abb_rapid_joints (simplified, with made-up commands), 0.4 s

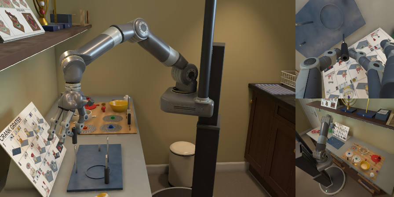R joints -44 48 25 68 -42 77 -26, 427 583 213, 1 3 -100, 29 96 3, 14, tips 0 -20 175, 30 94 176, 0 17 178, -30 95 176. Torso joints 791. Base. Camera -135 1534 672, 24 -93 -28, -96 -26 3
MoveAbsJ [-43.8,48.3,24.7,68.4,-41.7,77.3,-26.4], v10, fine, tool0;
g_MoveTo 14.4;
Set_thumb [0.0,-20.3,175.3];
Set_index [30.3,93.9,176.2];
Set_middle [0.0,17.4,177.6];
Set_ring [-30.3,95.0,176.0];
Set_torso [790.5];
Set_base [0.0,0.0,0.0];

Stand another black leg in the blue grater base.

MoveAbsJ [-43.4,49.5,24.9,68.4,-41.2,76.3,-26.4], v40, fine, tool0;
g_MoveTo 0.0;
Set_thumb [0.0,-11.1,172.2];
Set_index [30.3,94.0,176.2];
Set_middle [0.0,2.5,171.6];
Set_ring [-30.3,94.6,176.1];
Set_base [0.1,0.0,0.0];
